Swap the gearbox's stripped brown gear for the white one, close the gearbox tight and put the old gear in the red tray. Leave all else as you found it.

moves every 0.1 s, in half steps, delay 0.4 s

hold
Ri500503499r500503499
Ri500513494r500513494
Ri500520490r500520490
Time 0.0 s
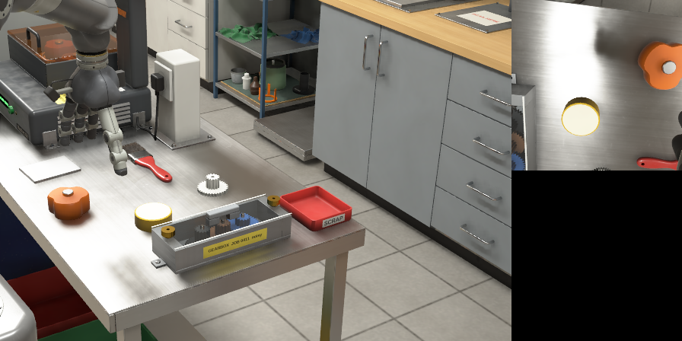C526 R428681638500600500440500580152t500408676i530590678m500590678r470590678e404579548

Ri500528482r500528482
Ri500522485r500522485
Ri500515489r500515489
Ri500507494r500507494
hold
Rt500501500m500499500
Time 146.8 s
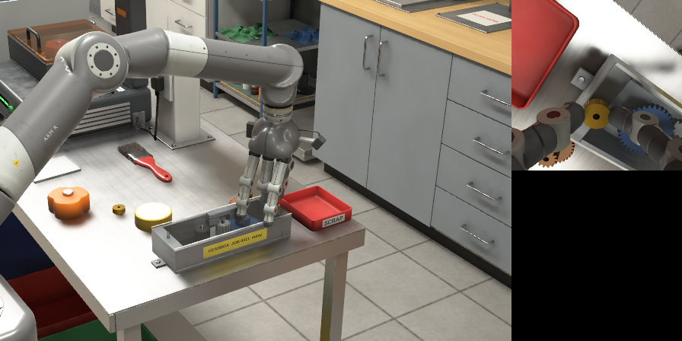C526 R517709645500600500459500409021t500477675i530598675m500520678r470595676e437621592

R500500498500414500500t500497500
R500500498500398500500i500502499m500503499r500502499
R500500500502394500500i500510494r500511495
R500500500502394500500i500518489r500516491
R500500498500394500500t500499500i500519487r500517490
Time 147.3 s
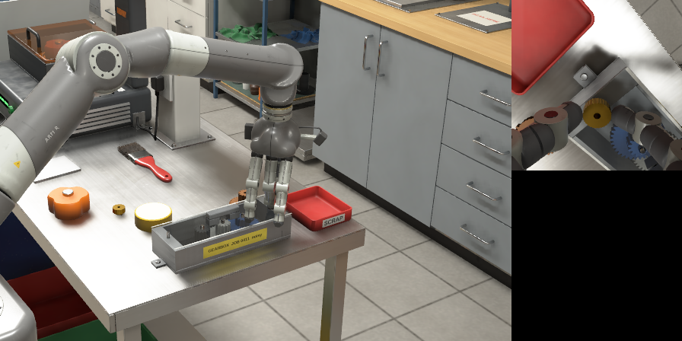C526 R517708645500600500478500402026t500474676i530598675m500524679r470595676e438621591

R500498500500394500500i500515488r500516489
R500498500500396500500i500509492r500512492
R500500500500396500500i500509492r500509493
R500500498498396500500i500509492r500506495
R500500498498396500500i500508493
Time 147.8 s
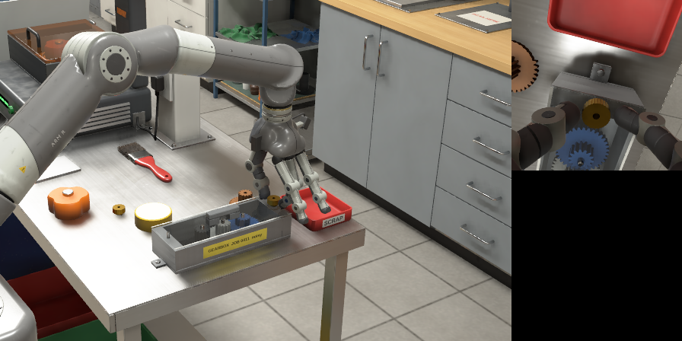C526 R518709645500600500577500437031t500472676i530616665m500527678r470611667e442618585

R500500500500394502500i500505496
R500500500500394502500
R500500500500396500500r500501499
R500500500500396500500
R500500500500398500500
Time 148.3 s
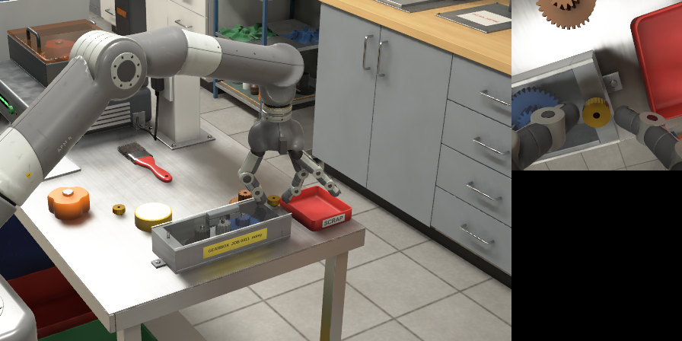C526 R517708645500600500595500532032t500472676i530623659m500527678r470623658e446617580

R500500498500400500500
R500500500500400500500
R500500500500400500500
R500500500500400500500
R500500498500400500500
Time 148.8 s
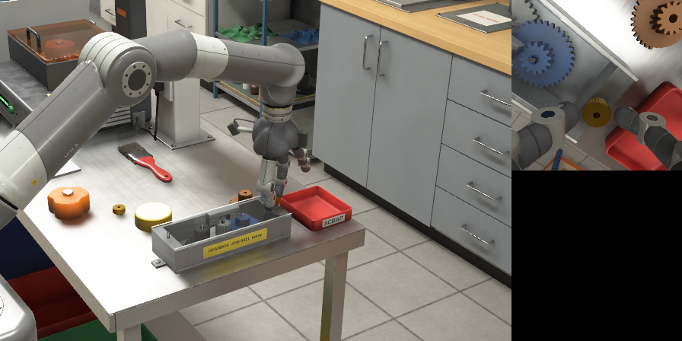C526 R518709645500600500524500597032t500472676i530625657m500527678r470625657e450617576

R500500498500402500500
R500500500500402500500
R500500500500400500500
R500500502500400500500
R502500500500416500500
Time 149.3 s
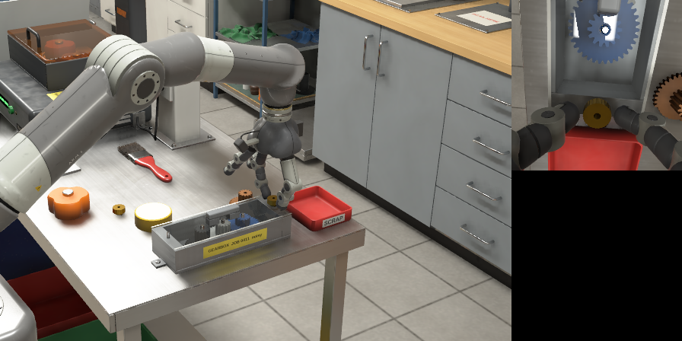C526 R517708645500600500441500581032t500472676i530625657m500527678r470625657e454617572

R500500500500456500500
R500500500500488500500
hold
hold
Rt500506500m500494500
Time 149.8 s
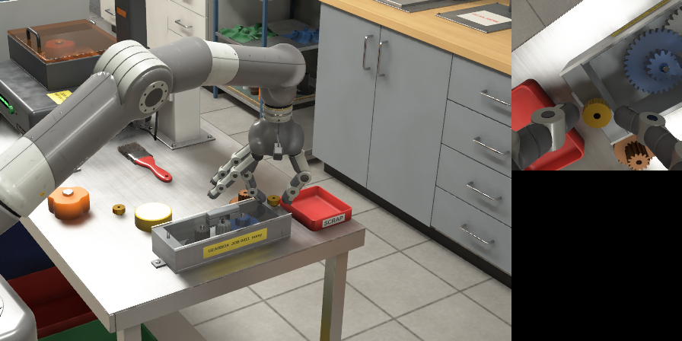C526 R518709645500600500400500499032t500472676i530625657m500527678r470625657e457619569

Rt500501500m500499500
R500500498500502500500t500506499i500497503m500491498r500497503
Rt500504500i500499500m500496500r500500501
R500498500500506500500m500500501
R500498500500516500500t500503499i500500499m500495499r500499500
R500500500500548500500t500508497i500496504m500485495r500496503
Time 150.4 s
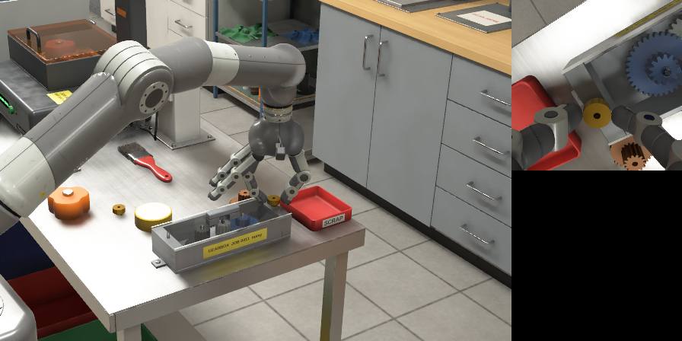C526 R517709645500600500400500498027t500474676i530625657m500524678r470625657e458619569

R500500500500582500500t500514494i500495505m500477490r500493505
R500500500500598500500t500513495i500492506r500493505
R500500500500600500500t500514495i500492506m500477491r500495504
R500498500500600500500i500492506m500478491r500498502
R500498500500600500500i500492505r500499500
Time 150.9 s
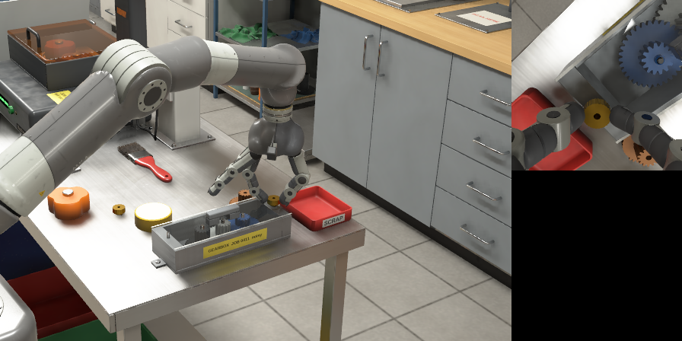C526 R518709645500600500401500517022t500477675i530623658m500522678r470620661e457618570

R500498500500602500500i500492505
R500498500500600500500i500492505r500498501
R500498500500600500500i500492505r500494504
R500498500500600500500i500492505r500493504
R500500500500600500500i500492504r500495503
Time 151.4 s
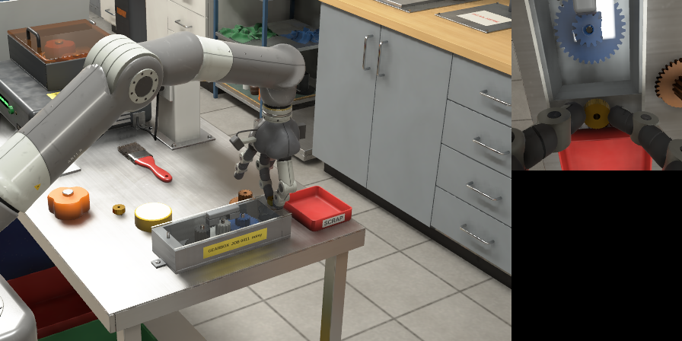C526 R517709645500600500457500590020t500477675i530611667m500521677r470609670e453617573

R500500498500604500500
R500498498500604500500r500498501
R500498500500604500500i500497501
R500500498500606500500
R500500498500606500500
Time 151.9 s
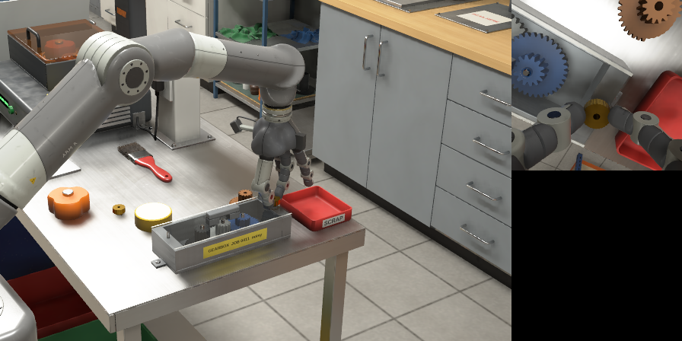C526 R517709645500600500558500582020t500477675i530598675m500521677r470602674e449617577

R500498500500604500500
R500498500500604500500
R500500498500606500500
R500500498500606500500e487504512
R500498500500606500500
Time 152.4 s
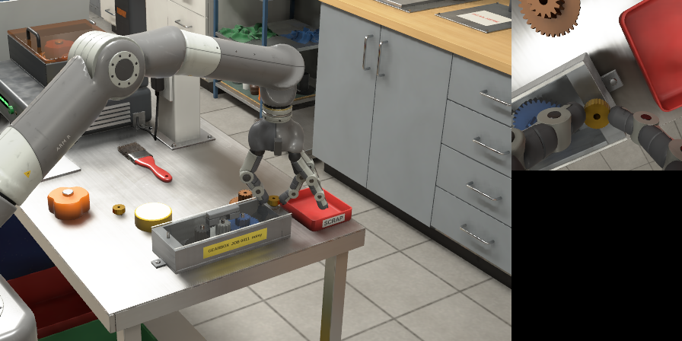C526 R517709645500600500600500494020t500477675i530594676m500521677r470600674e445617582

R500498500500604500500
R500500500500606500500
R500500500498606500500
R500500500498606500500
R500500500500588498500
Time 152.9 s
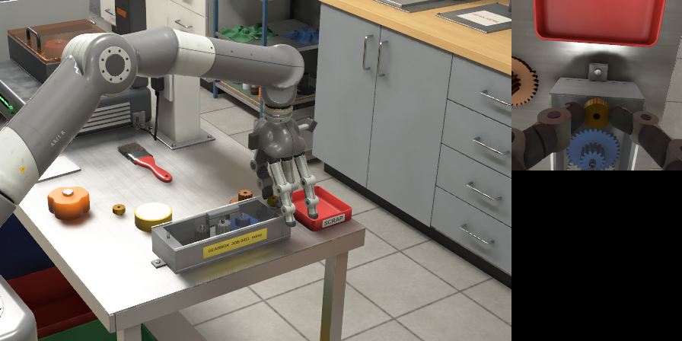C526 R517709645500600500557500418020t500477675i530594676m500520677r470600674e441619586

R500500500500548498500
hold
R500500500
hold
Rt500508497m500486495r500499500
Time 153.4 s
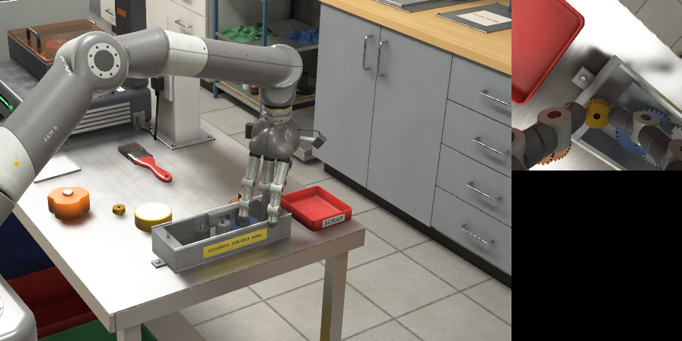C526 R517709645500600500462500408020t500477675i530594676m500520677r470600674e437621591

Rt500501500m500498500r500499500
Rt500499500m500501500r500501500
Rt500498500m500502500r500501500
R500494498t500497500m500503500
R500480498
R498466500t500498500
R496464501500498500500t500498500i500513494m500502500r500510494
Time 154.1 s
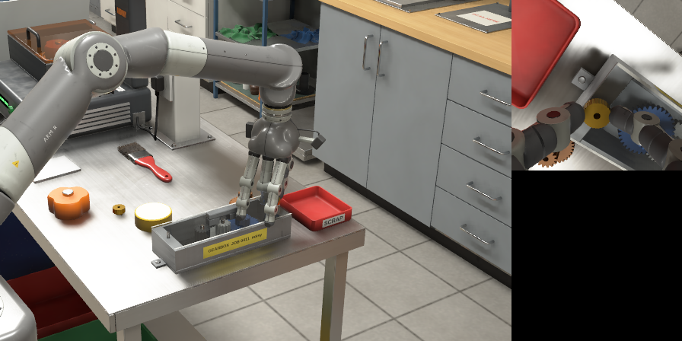C526 R517709645500600500460500408022t500476675i530594676m500522678r470599674e436621591

R484470504500488500500t500498500i500520489r500513491
R461478507500470500500t500498500i500523486r500514491
R439486508500446500500m500501500r500513490
R425492510500420500500i500511491r500512490
R421496513498406500500i500507494r500509492
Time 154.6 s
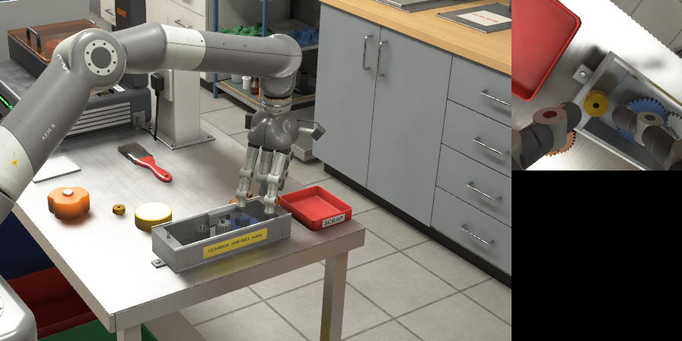C526 R517703645500600500460500408029t500473675i530597675m500525678r470602674e436619590

R419500513498400502500r500506495
R417500513500398502500
R419500513500398500500i500501499
R419500513500398500500
R419500513498398500500
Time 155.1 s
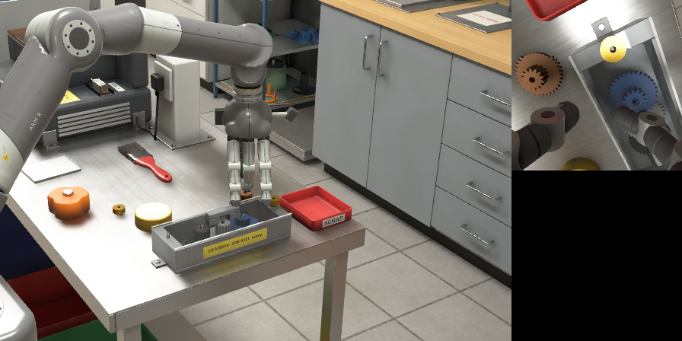C526 R501699648501600500518500402032t500471676i530622660m500526678r470621659e426608586

R419500513498400500500
R417500511500400502500
R419500511500398502500
R421500513498398502500
R419502513498400500500
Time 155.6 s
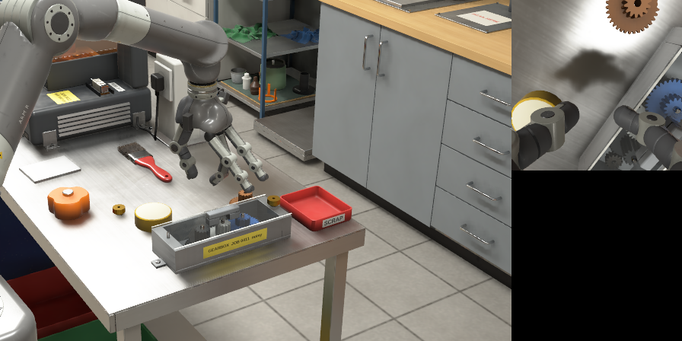C526 R478700651501600500592499461032t500471676i530624657m500526678r470624657e419598578

R419502513500400500500
R421506511500398502500
R425516510500398502500
R433532511500404500500
R447550509498416500500
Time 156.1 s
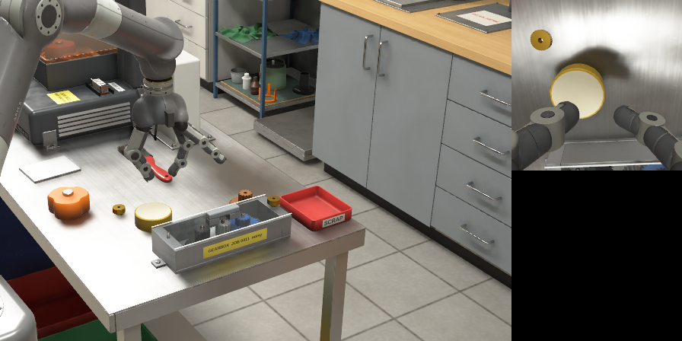C526 R458700655500600500589500546032t500471676i530624657m500526678r470624657e415593573

R465556507498434502500
R484548502500462502500
R494532499502486500500
R498514498
R500504500
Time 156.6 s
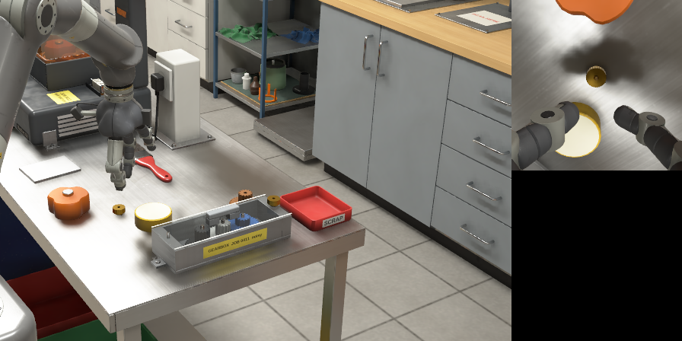C526 R436707658501600500506500600032t500471676i530624657m500526678r470624657e414593573

hold
hold
R500512500
R502526500
R502534500
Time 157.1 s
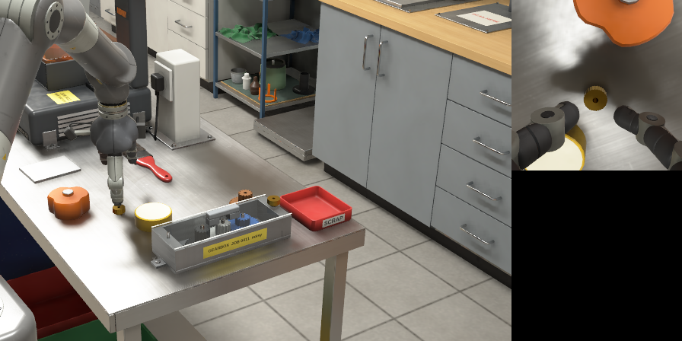C526 R433715658500600500488500599032t500471676i530624657m500526678r470624657e416595575

R500530498
R500522498
R500514498
R500508500
hold
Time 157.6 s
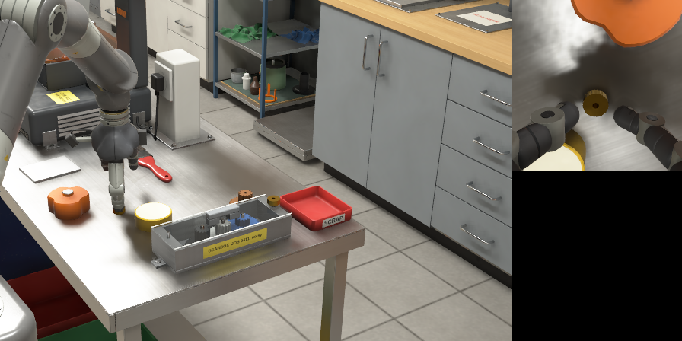C526 R434719658500600500489500599032t500471676i530624657m500526678r470624657e417596577

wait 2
Rt500508500m500492500
Rt500501500m500498500
Rt500504499i500497503m500493498r500497503
Rt500501500i500501500m500499500r500501500
Rt500504499i500499501m500494498r500499501
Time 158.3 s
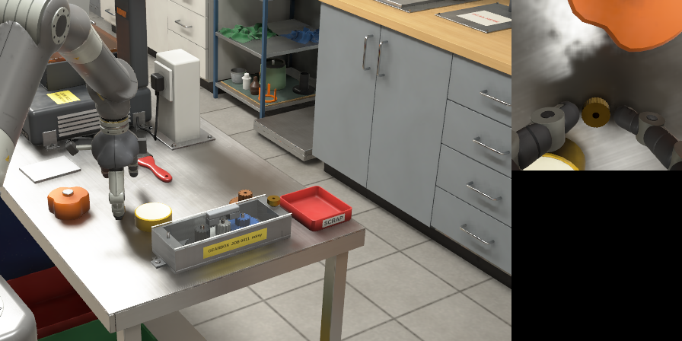C526 R434723658500600500489500599032t500471676i530624657m500526678r470624657e417597578

Rt500507498i500496503m500490497r500496504
Rt500508498i500492507m500487496r500491507
Ri500491507r500490508
R500492500t500508498i500493505
R502476498i500494504r500492506
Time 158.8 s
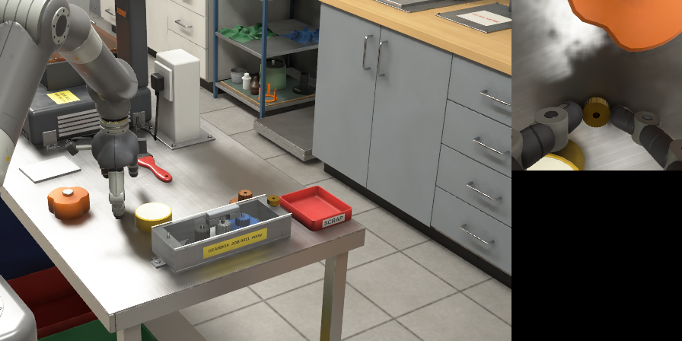C526 R434723658500600500488500599024t500475675i530624658m500522678r470624658e417597578

R507460489i500494504
R517450474i500493504
R532450453500482500500
R544458434498452500500i500495503r500498501
R549470427498428500500i500494503
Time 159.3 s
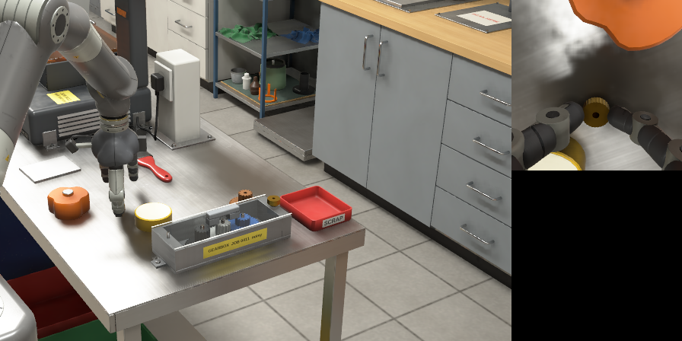C526 R434721658500600500488500599021t500476676i530611668m500520677r470612667e417597577

R545480431498418502500
R540484438498416500500r500497502
R540486440500416500500i500496502r500496502
R540486440500416500500
R541486442498418500500
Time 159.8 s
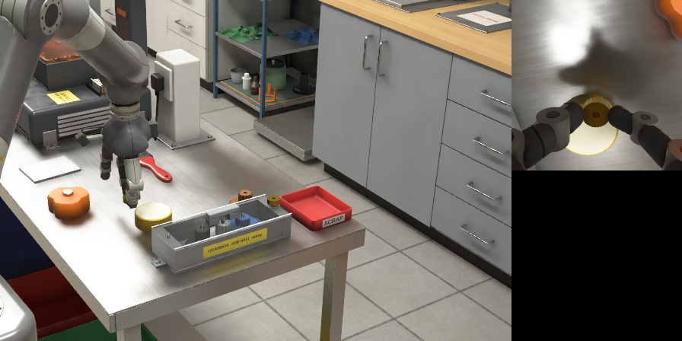C526 R442710646501600500465500594021t500476676i530604672m500520677r470607671e418589563

R537488445498420500500i500498501r500497501
R535488445498420500500r500496502
R539490442500422500500
R540494440500424500500i500499500r500496502
R532502451500442498500
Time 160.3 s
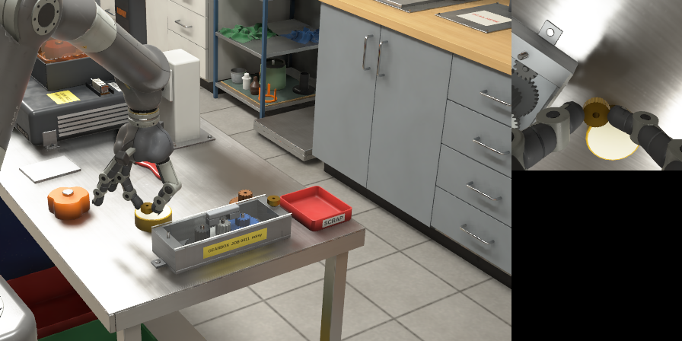C526 R454705627500600500405500532021t500476676i530597676m500520677r470603673e420584550

R518510471500470498500
R507512489498488500500
Ri500499500r500498501
hold
hold
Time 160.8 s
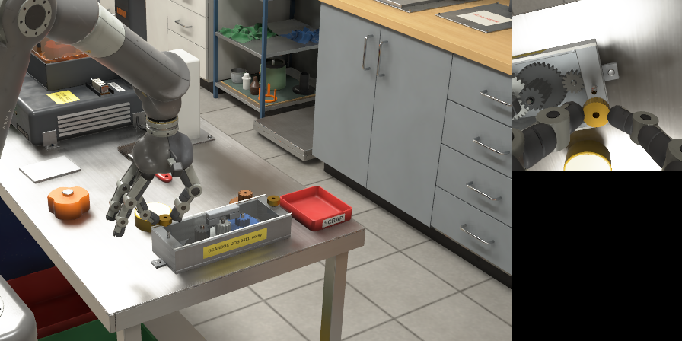C526 R464704612500600501407500464021t500476676i530595676m500520677r470597675e420582541

hold
R502500500
R502502500
R500506500
R500510500
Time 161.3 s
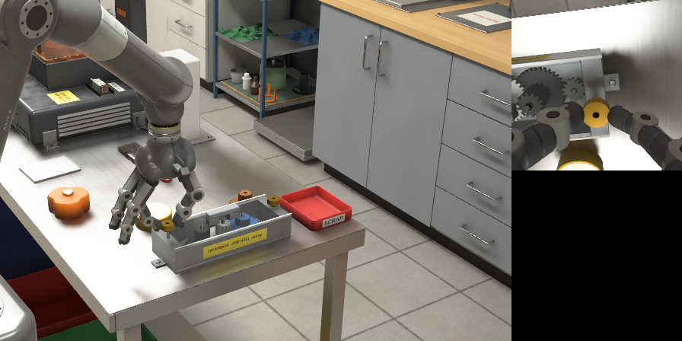C526 R465705611500600500409500459021t500476676i530594676m500520677r470595676e421582541

R500510500
R500510498
hold
hold
R500500500500502500500
R500500500500512500500
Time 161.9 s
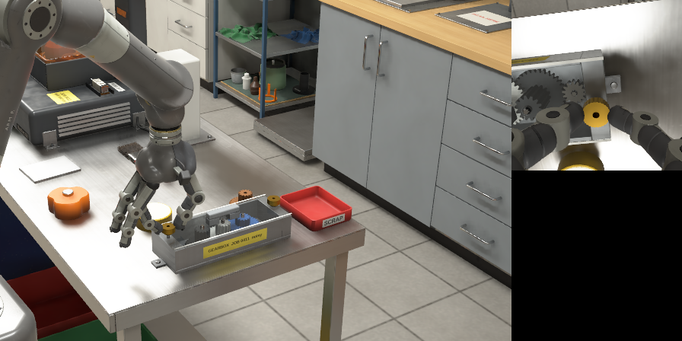C526 R465707611500600500409500459021t500476676i530594676m500520677r470595676e422582542

R500500500500526500500
R500500500500556500500
R500500500500586500500
R500500500500598500500
R500500500500600500500
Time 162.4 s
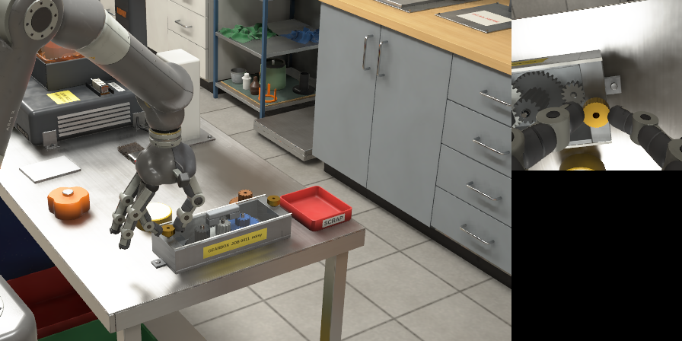C526 R465708611500600500407500463021t500476676i530594676m500520677r470595676e422583542

R500500500500600500500
R500500500500600500500
R500500500500602500500
R500500500500600500500
R500500500500600500500
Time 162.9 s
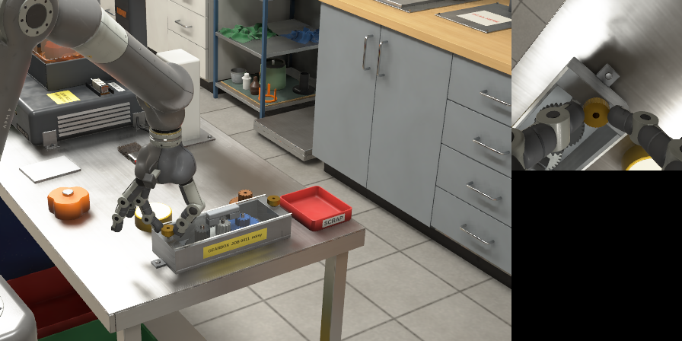C526 R465708611500600500404500528021t500476676i530594676m500520677r470595676e420582544

R500500500500600500500
R500500500500600500500
R500500500500594500500
R500500500500558500500
hold
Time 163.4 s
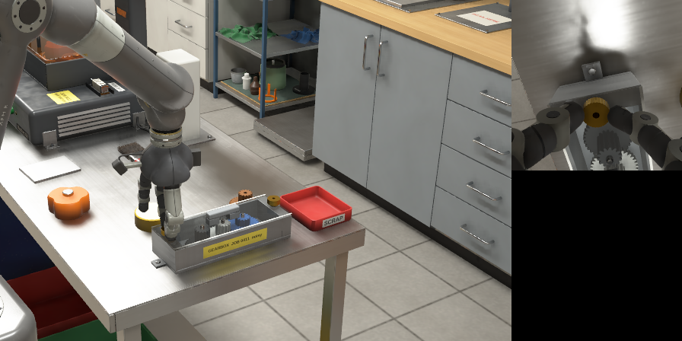C526 R465708611500600500478500598021t500476676i530594676m500520677r470595676e417582546

hold
hold
Rt500504499m500494499
R500500500500498500500t500501500m500499500
R500500500500494500500t500498500m500501500
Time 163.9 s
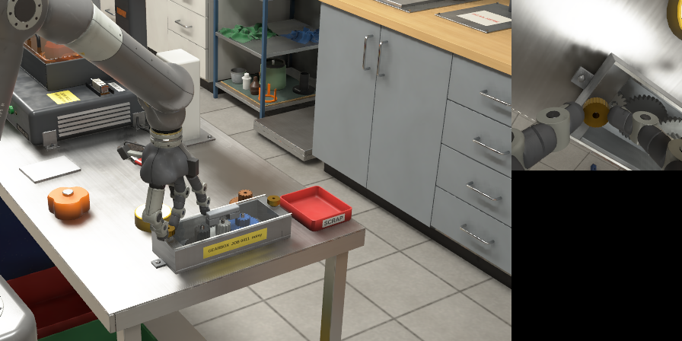C526 R466708611500600500541500591021t500476676i530594676m500520677r470595676e416582547

R500500500500484500500t500497500m500503500
R500500500500450500500t500497500
R500502500500416500500m500502500
R500502498500400500500
R500500498500398500500i500514493m500502500r500513493
R500500500500398500500t500499500i500520489m500502500r500520488
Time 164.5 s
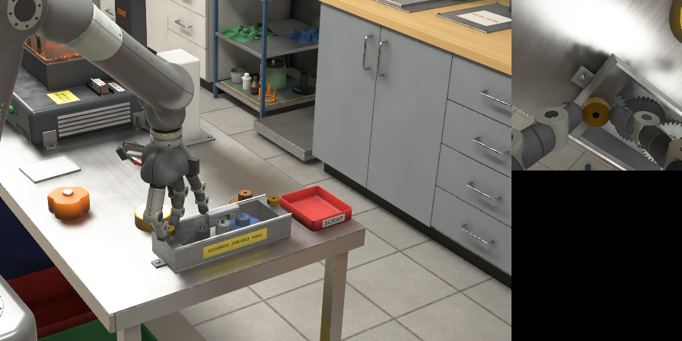C526 R465708611500600500535500594025t500474676i530594676m500522678r470595676e416582547

R500500500500398500500m500502500r500522486
R500500500500398500500i500516489r500515489
R500500500500398500500i500512491r500511491
R500500500500398500500i500510492r500507494
R500500500500398500500
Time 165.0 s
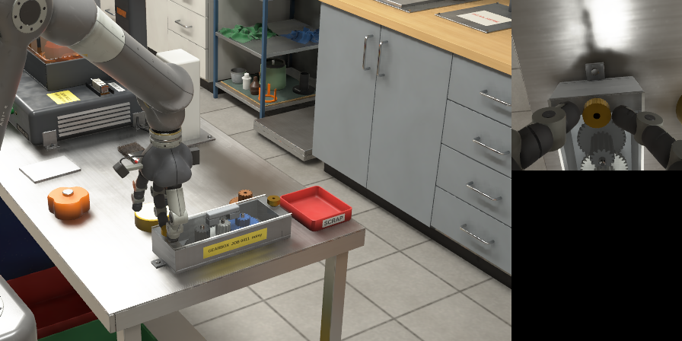C526 R465708611500600500448500586030t500472676i530605671m500525678r470605671e418582545

R500500500500398500500
R500500500500404500500i500502499r500501499
R500500500500440500500r500501499
hold
R500500500
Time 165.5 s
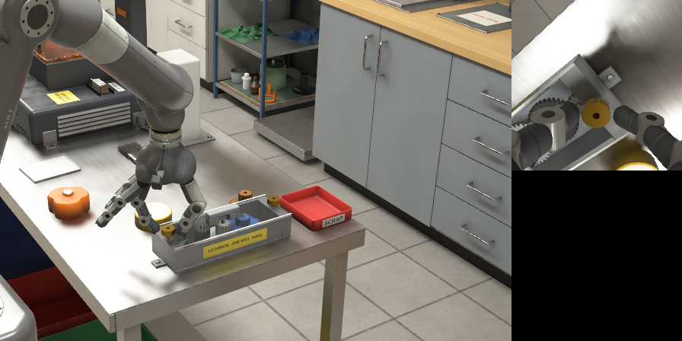C526 R465708611500600500400500504031t500471676i530623658m500526678r470623658e421582543

hold
Rt500505500m500496500
Rm500495500
Rt500505500
Rt500505500m500495500
